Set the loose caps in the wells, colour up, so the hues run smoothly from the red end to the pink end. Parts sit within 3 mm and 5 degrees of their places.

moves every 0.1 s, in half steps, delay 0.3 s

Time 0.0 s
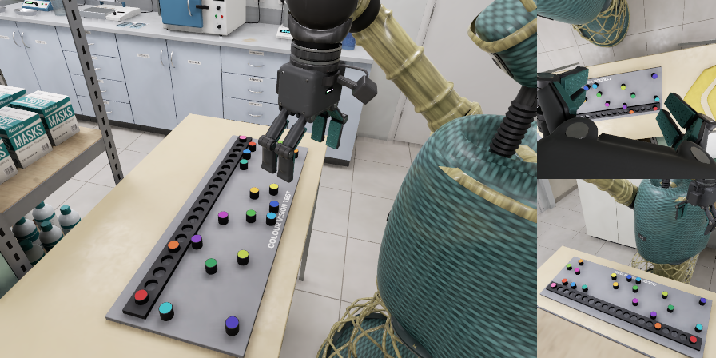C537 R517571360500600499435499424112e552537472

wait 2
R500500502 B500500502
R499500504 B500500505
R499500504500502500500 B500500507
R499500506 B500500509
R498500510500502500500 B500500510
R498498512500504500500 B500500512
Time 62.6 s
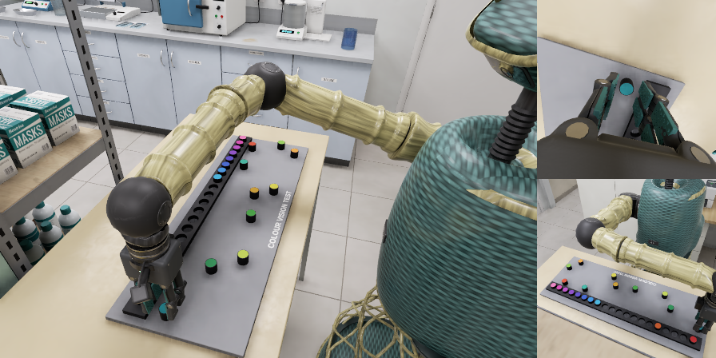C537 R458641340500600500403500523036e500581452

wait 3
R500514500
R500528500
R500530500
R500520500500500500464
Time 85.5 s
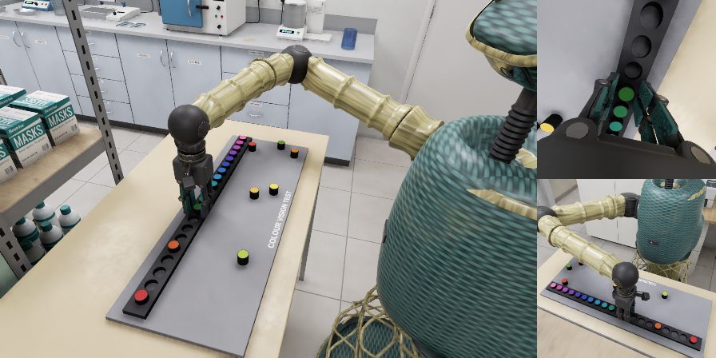C537 R461647413500600500403500524036e523587515

R506470509
R518462524
R532468547
R546482570
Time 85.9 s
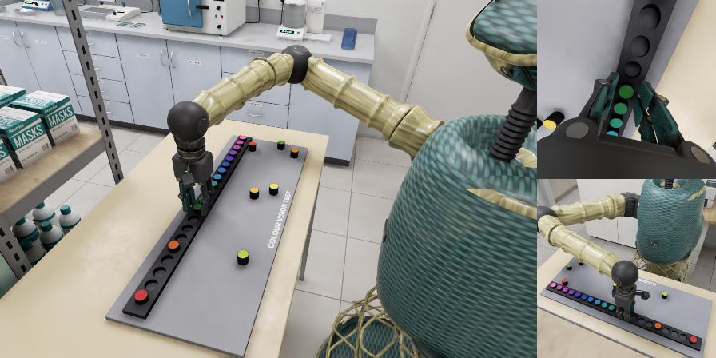C537 R461644413500600500403500524036e523587515

R556494584e569508576
R558498590e575518579
R558500590
R558500590
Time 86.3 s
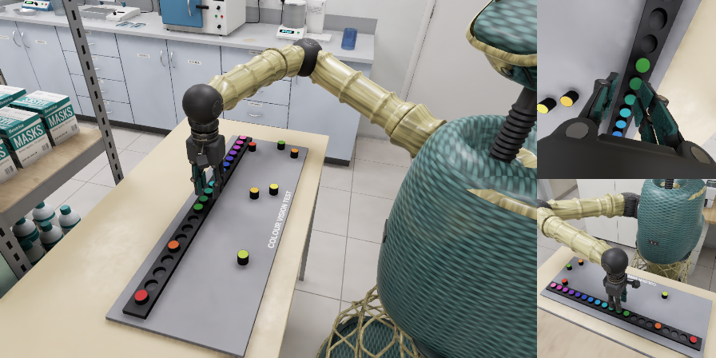C537 R469639425500600500403500524036e531583523

R560500591
R560500591
R558500590e591522560
R558498590
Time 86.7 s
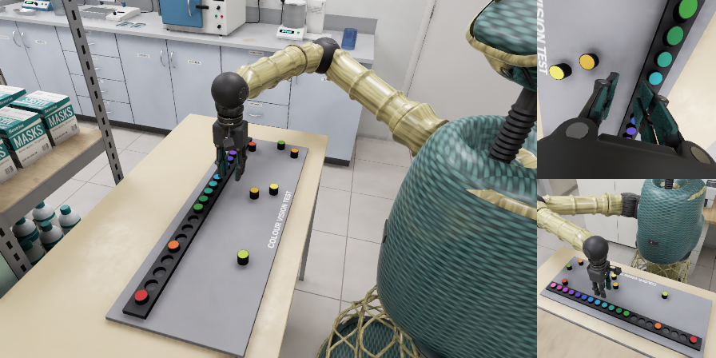C537 R480638442500600500403500524036e548586540

R558500590
R560500591500498500500
R559500588e604526542
R557498588500500498500e599528535
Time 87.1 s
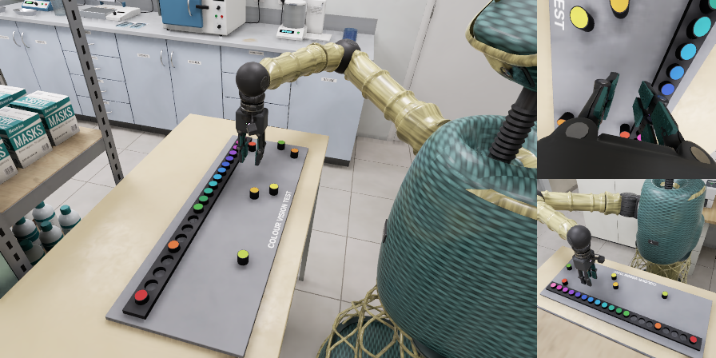C537 R494638464500600500403500524036e569590553

R552500581e591526527
R546500572
R540500560
R532502549
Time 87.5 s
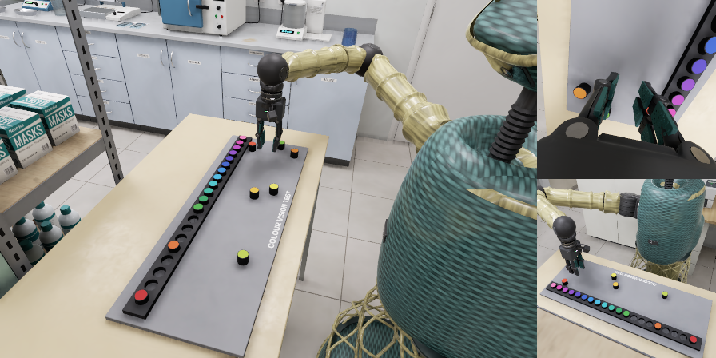C537 R507638484500600500403500523036e592595563

R522506533
R514510521500500500500
R508510512
hold
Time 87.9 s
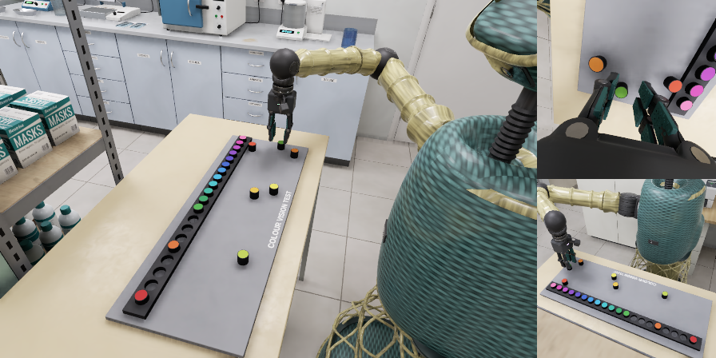C537 R514639495500600500403500523036e608599567

hold
hold
hold
R500514498
